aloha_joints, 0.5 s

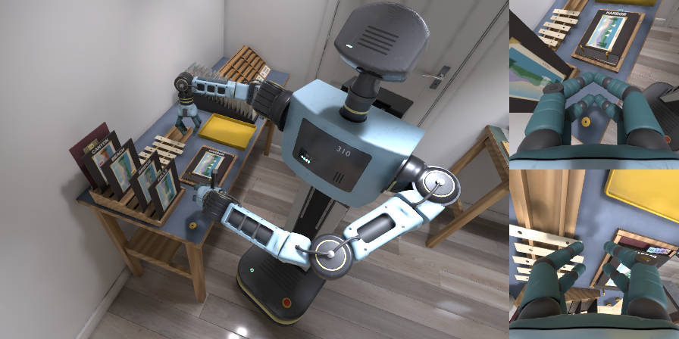R joints -55 33 71 92 -109 96 -1, 96 -630 896, 10 15 -98, -65 75 5, 26, tips 19 -21 131, 19 21 131, -19 21 131, -19 -21 131. L joints 65 -12 -93 69 -77 47 -160, 292 -293 939, -35 -66 -66, -75 62 -23, 0, tips 19 6 130, 19 -7 130, -19 -6 130, -19 7 130. Torso joints 754. Base. Camera 638 140 1667, -56 -39 -73, -66 74 11
[1.134, -0.213, -1.624, 1.198, -1.344, 0.813, -2.788, 0.00, 0.019, 0.006, 0.130, 0.019, -0.007, 0.130, -0.019, -0.006, 0.130, -0.019, 0.007, 0.130, -0.955, 0.581, 1.247, 1.599, -1.897, 1.677, -0.017, 0.24, 0.019, -0.021, 0.131, 0.019, 0.021, 0.131, -0.019, 0.021, 0.131, -0.019, -0.021, 0.131, 0.754, 0.000, 0.000, 0.000]

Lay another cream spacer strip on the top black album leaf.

[1.135, -0.212, -1.624, 1.200, -1.344, 0.814, -2.787, 0.00, 0.019, 0.004, 0.130, 0.019, -0.004, 0.129, -0.019, -0.002, 0.129, -0.019, 0.003, 0.129, -0.904, 0.825, 1.094, 1.396, -1.962, 1.568, -0.855, 0.23, 0.019, -0.021, 0.131, 0.019, 0.021, 0.131, -0.019, 0.021, 0.131, -0.019, -0.021, 0.132, 0.753, 0.000, 0.000, 0.000]
